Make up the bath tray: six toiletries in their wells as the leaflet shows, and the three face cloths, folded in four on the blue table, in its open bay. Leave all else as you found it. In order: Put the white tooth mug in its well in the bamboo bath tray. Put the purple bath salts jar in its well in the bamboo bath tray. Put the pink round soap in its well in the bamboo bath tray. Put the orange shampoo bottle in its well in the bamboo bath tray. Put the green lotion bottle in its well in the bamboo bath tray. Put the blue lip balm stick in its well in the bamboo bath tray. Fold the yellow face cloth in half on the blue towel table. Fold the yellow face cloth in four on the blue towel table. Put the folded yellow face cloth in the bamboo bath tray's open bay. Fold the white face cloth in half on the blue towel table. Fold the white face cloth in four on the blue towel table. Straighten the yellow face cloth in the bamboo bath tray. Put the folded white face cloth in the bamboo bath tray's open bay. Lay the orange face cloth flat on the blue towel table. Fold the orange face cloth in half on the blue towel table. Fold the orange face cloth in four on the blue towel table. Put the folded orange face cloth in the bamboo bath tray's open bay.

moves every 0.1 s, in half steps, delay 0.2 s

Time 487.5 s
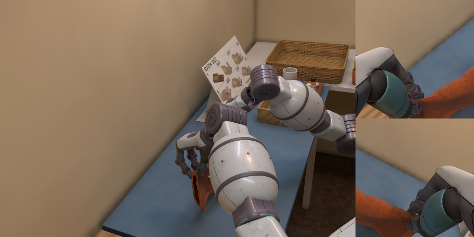C531 R528684521498600501417498555000t522545654i531565656m506564655e639698535 L500684479499600501583502445000t521457654i532439654m505438654e544657352

hold
hold
hold
hold
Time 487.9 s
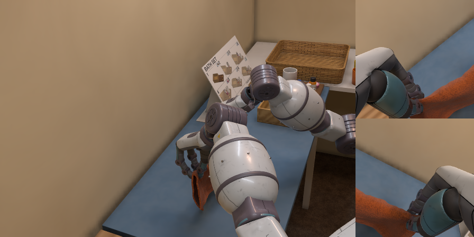C531 R528684521499600501417498555000t522545654i531565656m506564655e639698535 L500684479499600501583502445000t521457654i532439654m505438654e544657352

hold
hold
hold
hold
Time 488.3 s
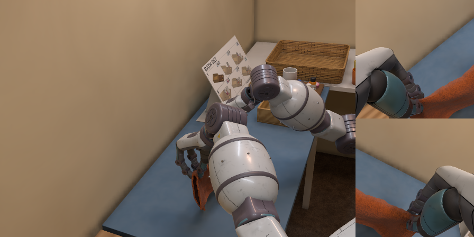C531 R528684521499600501417498555000t522545654i531565656m506564655e639698535 L500684479499600501583502445000t521457654i532439654m505438654e544657352

hold
hold
hold
hold
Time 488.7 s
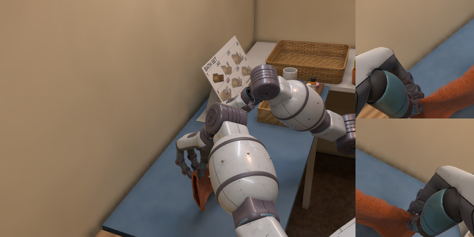C531 R528684521499600501417498555000t522545654i531565656m506564655e639698535 L500684479499600501583502445000t521457654i532439654m505438654e544657352

hold
hold
hold
hold
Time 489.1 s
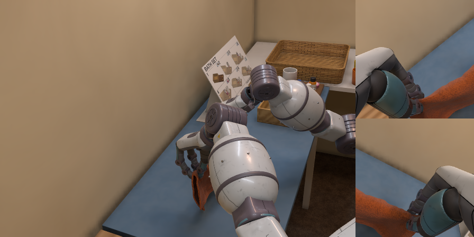C531 R528684521499600501417498555000t522545654i531565656m506564655e639698535 L500684479499600501583502445000t521457654i532439654m505438654e544657352

hold
hold
hold
hold
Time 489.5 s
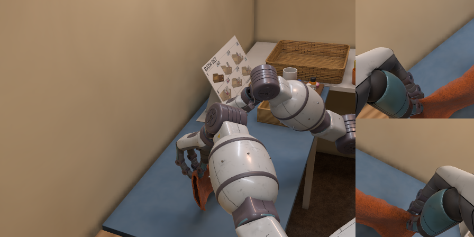C531 R528684521499600501417498555000t522545654i531565656m506564655e639698535 L500684479499600501583502445000t521457654i532439654m505438654e544657352

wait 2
R495508504498500499500 L494508503
R489516508 L489518508498500499500
R482530513497500496500 L482530513497498496500
R477536517496500495500 L477534517497498494500
R473540519496500495500 L471538518
R470536520496500495500 L469538519496500495500
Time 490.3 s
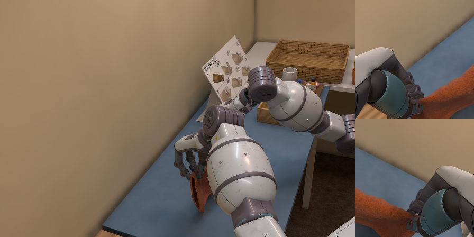C531 R525688522500600500417500555000t522545654i531565656m506564655e639699535 L498688480500600500584500445000t521457654i532439654m505438654e544658356

R469534519497500494500 L469536519496500495500
R468532521495500493500 L466530520495500493500
R467532523495500493500 L465530522495500493500
R464530524495500493500 L462530523495500493500
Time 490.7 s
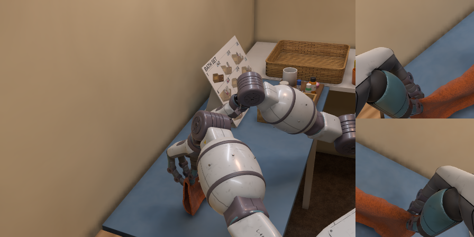C531 R520695526505600497417506555000t522545654i531565656m506564655e636697534 L492696484505600497584494445000t521457654i532439654m505438654e543659362

R464530524495500493500 L464530524495500493500
R464530524494500494500 L464530524495500493500e488494542
R467532523494500494500 L466530524495500493500
R467530523495500493500 L465530522495500493500m501506497
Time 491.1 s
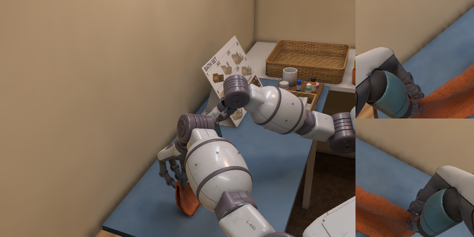C531 R513701530510599493417512555000t522545654i531565656m506564655e632696534 L486701488510599493583488446000t521457654i532439654m505438654e541660369

R467530523495500493500 L464530524495500493500
R465532522495500493500 L465534522495500493500
R465534522493500492500e471478507 L467532523495500493500
R466532520493500492500e470470520 L467532523495500493500t503470489
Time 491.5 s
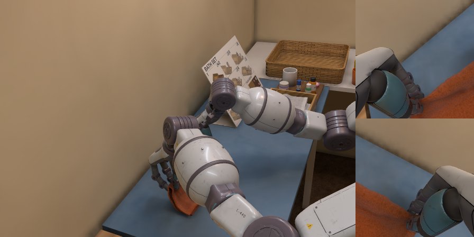C531 R506708535516598489418520554000t522545654i531565656m506564655e625692534 L478708493517598489582480446000t521457654i532440654m506438654e539658382

R467532523495500493500e472464530 L467532523493500492500
R470532522495500493500e471468518 L468534521493500492500
R474526518495500493500e474478506 L471524518496500495500
R480520512496500495500e480486498 L480520512497500496500
